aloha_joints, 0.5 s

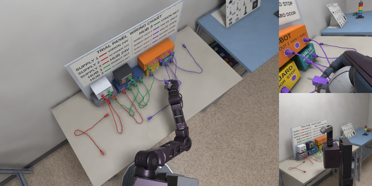R joints -46 23 95 106 33 -66 84, 3 -692 146, 59 -47 -66, -65 -76 -4, 3, tips 14 28 104, 14 49 105, 5 38 53, -9 36 47, -19 35 43. Torso joints 660. Base. Camera 85 -105 1322, 7 -38 -92, -99 -16 -1
[-0.803, 0.400, 1.661, 1.854, 0.582, -1.157, 1.473, 0.04, 0.014, 0.028, 0.104, 0.014, 0.049, 0.105, 0.005, 0.038, 0.053, -0.009, 0.036, 0.047, -0.019, 0.035, 0.043, 0.660, 0.000, 0.000, 0.000]

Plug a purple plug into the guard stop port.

[-0.688, 0.654, 1.439, 1.428, 0.373, -1.084, 1.496, 0.00, 0.016, 0.051, 0.095, 0.017, 0.027, 0.095, 0.005, 0.038, 0.054, -0.009, 0.036, 0.048, -0.018, 0.035, 0.043, 0.660, 0.000, 0.000, 0.000]
